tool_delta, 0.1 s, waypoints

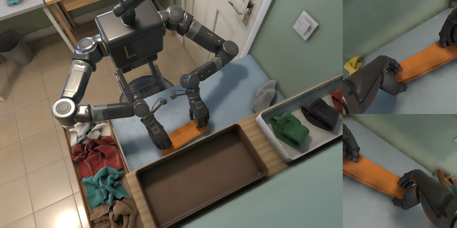R -54 1019 303, 21 98 -5, 49 -15 -86, 41, tips 15 19 124, 21 75 126, 4 74 125, -12 76 122, -28 77 110. L 93 1019 393, -5 98 -21, -52 15 84, 41, tips 15 -19 125, 21 -74 126, 4 -75 125, -12 -76 122, -28 -77 109. Base. Camera 1043, -3 92 40, 100 3 0

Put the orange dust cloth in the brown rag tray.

R499499506500500500499t500500500i500499500r500499500l500500500 L499500505500500500499t500500500i500500500l500500500 B499500500
